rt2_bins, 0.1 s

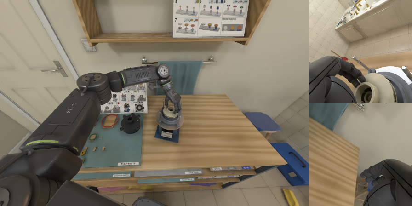R 419 -385 382, 0 0 -100, 100 0 0, 81, tips 13 -10 103, 18 89 104, 3 90 105, -11 90 102, -24 88 86. L 538 60 208, 0 0 -100, 46 89 0, 43, tips 13 -11 105, 20 -67 105, 5 -67 105, -8 -35 50, -18 -34 46. Base. Head 18 42. Camera 133 24 610, 71 23 -67, 31 -95 0

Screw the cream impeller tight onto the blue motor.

0 128 128 128 128 128 128 0 128 128 128 128 128 128 128 128 128 128 128 128 128 128 128 128 128 128 128 128 149 118 128 128 128 128 128 128 128 128 128 128 128 128 128 128 127 128 128 128 128 128
